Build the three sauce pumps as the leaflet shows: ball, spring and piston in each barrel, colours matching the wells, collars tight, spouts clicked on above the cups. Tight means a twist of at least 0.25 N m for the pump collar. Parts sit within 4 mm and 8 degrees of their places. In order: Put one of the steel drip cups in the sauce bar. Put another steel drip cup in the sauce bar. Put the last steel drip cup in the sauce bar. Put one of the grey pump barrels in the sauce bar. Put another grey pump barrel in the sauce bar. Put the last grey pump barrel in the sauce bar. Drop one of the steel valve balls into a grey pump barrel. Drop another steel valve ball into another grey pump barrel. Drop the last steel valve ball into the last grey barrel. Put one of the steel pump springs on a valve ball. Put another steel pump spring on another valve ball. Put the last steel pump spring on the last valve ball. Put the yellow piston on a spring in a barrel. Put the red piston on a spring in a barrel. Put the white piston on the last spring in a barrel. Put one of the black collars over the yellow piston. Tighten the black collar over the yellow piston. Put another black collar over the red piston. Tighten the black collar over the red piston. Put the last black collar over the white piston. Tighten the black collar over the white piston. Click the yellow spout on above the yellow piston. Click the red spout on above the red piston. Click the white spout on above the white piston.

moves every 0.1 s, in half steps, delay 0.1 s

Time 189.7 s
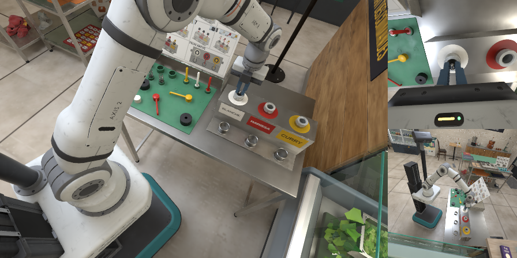C558 R556632375500600500589500454012e492528324

hold
R500500500
hold
hold
R500496500
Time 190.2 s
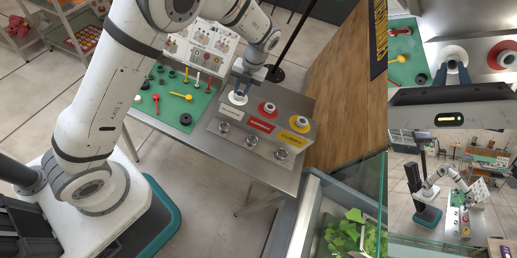C558 R556633375500600500589500454024e492528324

R495486502
R486474507
R458476522
R428486537499500502512
R400500554
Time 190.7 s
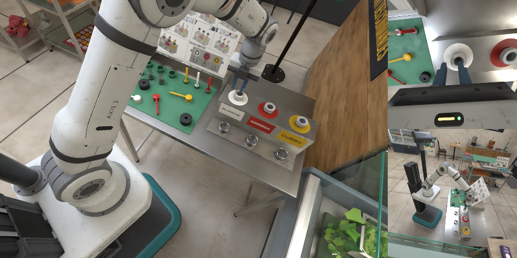C558 R548629379500600500589500454024e487525324

R383508562500500500500
R375518565
R377522566
R378526564
R380526565
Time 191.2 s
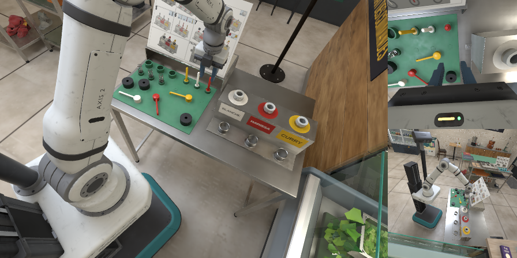C558 R518633395500600500589499454036e474522330

R378528564
R380532565
R381538563
R383542562
R394546558
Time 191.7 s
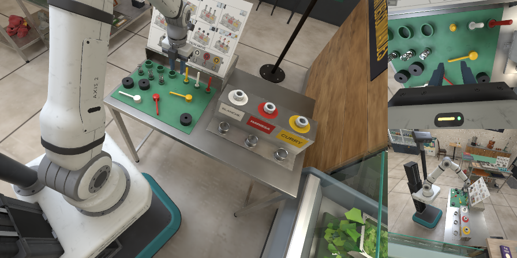C558 R488641410501600499589499454036e463525340

R410548549
R439546533
R466538518
R488522508
hold
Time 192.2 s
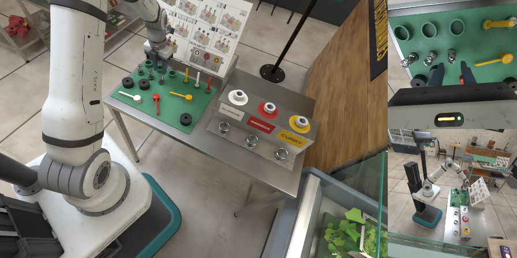C558 R473651418500600500589500454036e458531349

R500500500
R501500498
hold
R502508501
R501522503
R501532503
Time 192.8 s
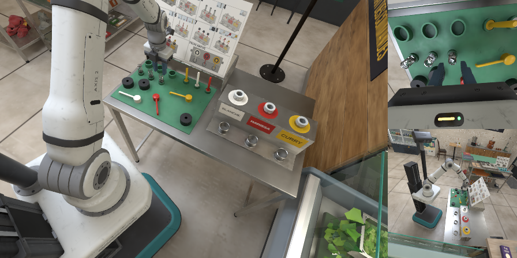C558 R474653418500600500589500454036e459532350

R499534502
R500524500500498500464
R500512500
hold
hold
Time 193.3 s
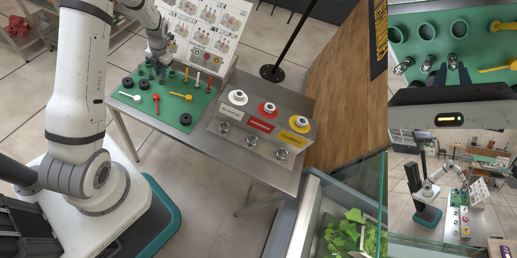C558 R474659418500600500589500454020e459534353

hold
hold
R500488500
R500468500
R503440497
R509418493
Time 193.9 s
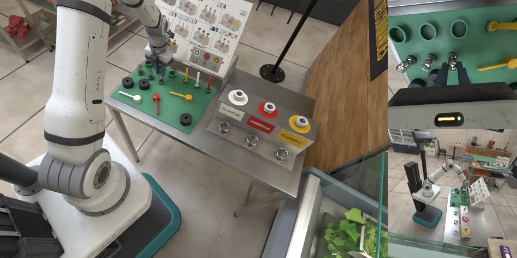C558 R474653418500600500589500454020e459531350

R528408484
R551406471
R575414460
R592426450
R603442445
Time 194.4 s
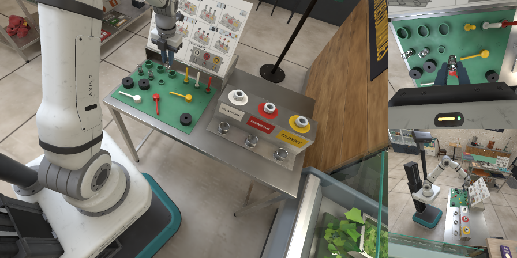C558 R488631411500600500589500455020e462522336

R609454441
R612462440
R614468439
R614472439
R614478439
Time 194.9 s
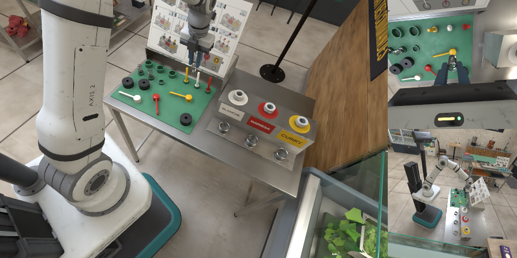C558 R516621396499600500589501455020e471519326

R617482438
R617484438
R617486438
R617488438
R617492438
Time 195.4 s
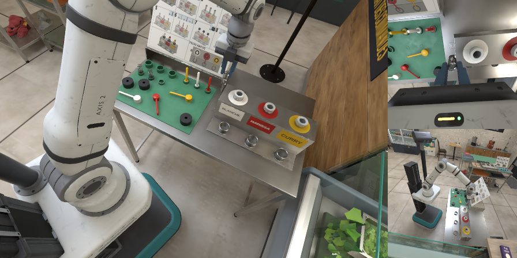C558 R546617381499600500589501455020e483522322

R617494438
R617494438
R617494438
R617498438498502499500
R617498438
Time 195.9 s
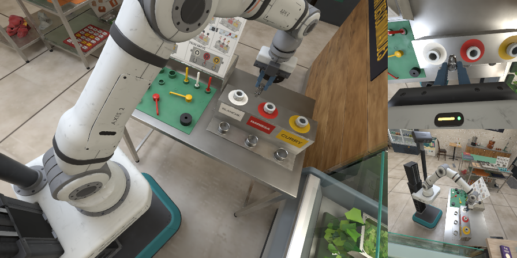C558 R575616365499600500589501454020e499530319

R617500438
R617500438
R612504440
R602506447
R580508458
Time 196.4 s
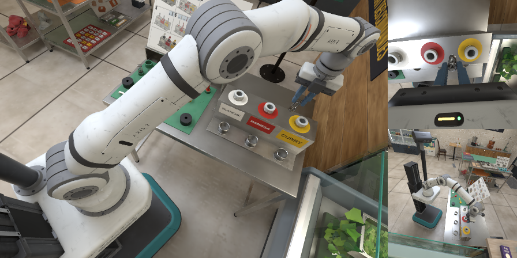C558 R604617351499600500589501454020e518547315

R555508471
R531508483
hold
hold
hold
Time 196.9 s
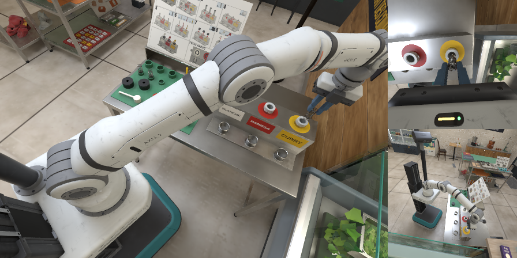C558 R612618347500600500589500454020e524555314

hold
hold
R500508500
R500518500
R500528500
R497532501
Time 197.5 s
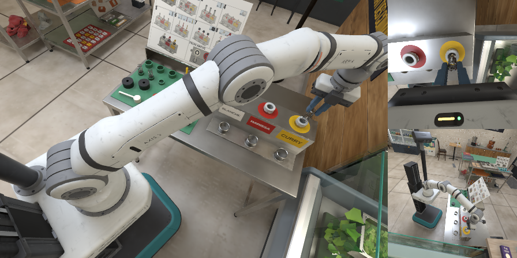C558 R612621347500600500589500454020e525555314

R497542501
R500550500
R500546500
R500532500
R500514500
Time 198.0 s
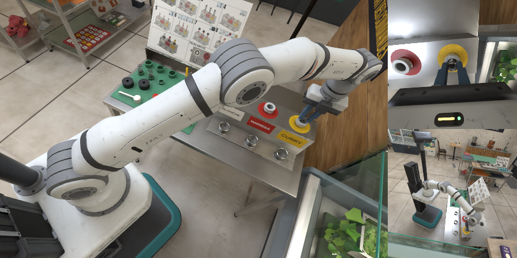C558 R612632347500600500589500454020e525557315

hold
hold
hold
R498500499500500500510
hold
hold
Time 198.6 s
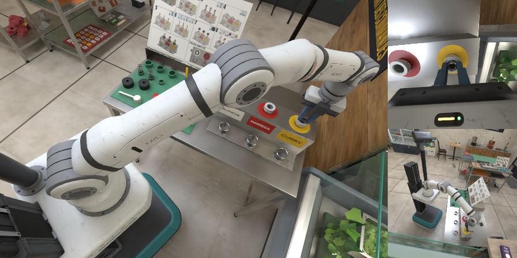C558 R612633347500600500589500454025e526557315

R500498500
R500496500
R497484503
R486472507
R459468520
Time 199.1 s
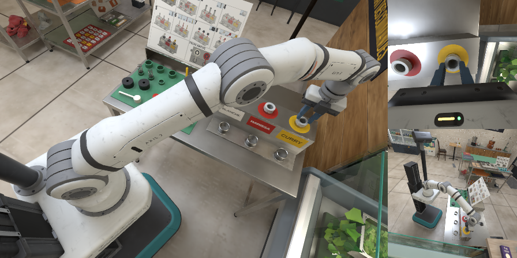C558 R611630347500600500589500454030e525555315

R431472536500500500506
R403482551
R387490559
R379498562
R379500562502500501500
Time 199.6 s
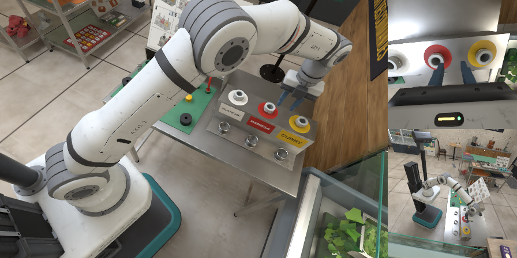C558 R587626359500600500589499454036e508538318

R381504563
R381506563
R380508565
R381508563
R381508563
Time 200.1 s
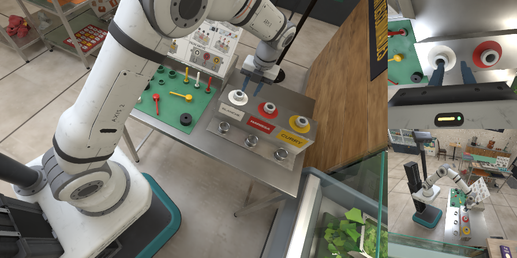C558 R557628375500600500589500454036e491527323

R381510563
R381510563
R381512561
R381512563
R381514563
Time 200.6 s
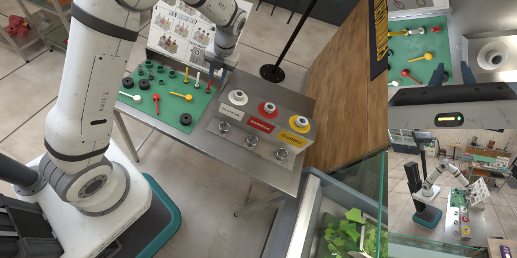C558 R527631390500600500589500454036e477522328

R381514563
R381516561
R382518564
R382520564
R382522564
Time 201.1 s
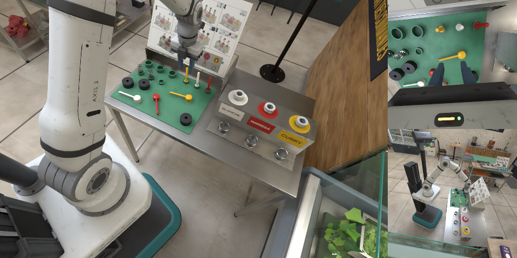C558 R497635406500600500589500454036e466523336

R381526561
R383532562
R388536560
R400544554
R417550543
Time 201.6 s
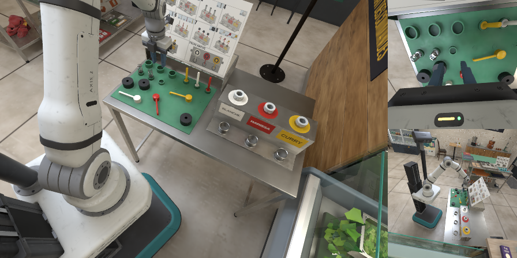C558 R468643420500600499589500454036e455528347

R446548530
R474540515
R491522505
hold
R500500500
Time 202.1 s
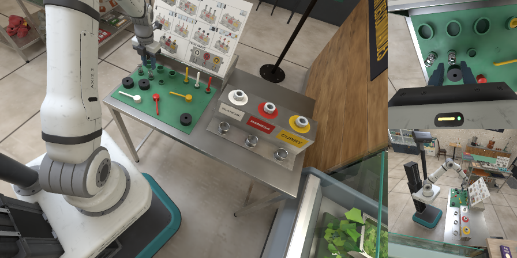C558 R460652425500600500589500454036e452533353

hold
hold
R500514500
R499528502
R499536502500498500500
